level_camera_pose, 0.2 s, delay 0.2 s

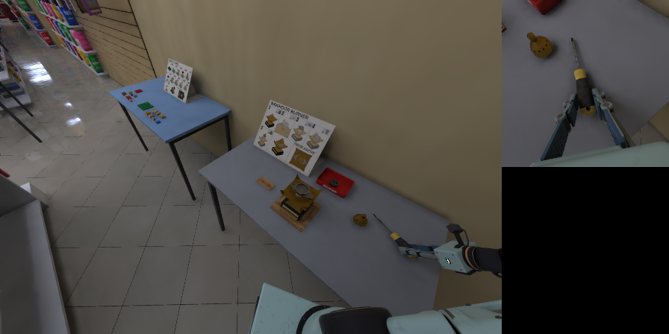R 629 723 251, -15 89 44, 95 0 32, 33. Base. Camera 750, 0 72 70, 100 0 0
R657681313485589544595500532033 B500500500

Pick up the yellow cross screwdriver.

R657681313485589544595500532000
